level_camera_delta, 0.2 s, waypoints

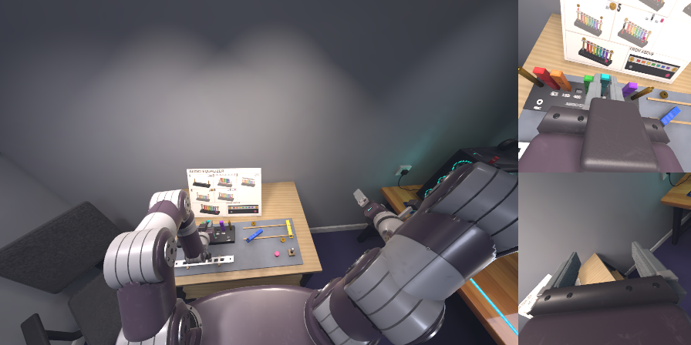R 410 524 388, 20 41 89, 84 40 -37, 94. L -255 787 442, -7 53 85, 100 0 9, 17. Base. Camera 930, 0 70 72, 100 0 0

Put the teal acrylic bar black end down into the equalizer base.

L500505500500500500483 B500500500
